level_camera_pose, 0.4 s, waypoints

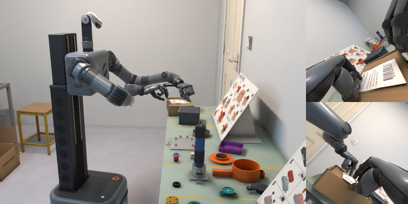R 69 489 1836, 73 68 2, 68 -73 3, 12, tips 17 33 123, 25 61 125, 6 62 124, -13 40 66. L 221 507 1843, 28 82 -51, -40 58 71, 0, tips 24 -44 81, 24 -49 124, 6 -43 75, -13 -40 67. Base. Camera 582, 0 27 96, 100 0 0
R517622709573568502568427503012t500500500i500500500m500500500r500500500 L555627711528582449460558571000t500500500i500500500m500500500r500500500 B500500500

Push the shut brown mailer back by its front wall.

R516634709581559502559419502013t500499501i500501500m500500501r500500501 L556629711528582450460557572000t500500501i500499500m500499500
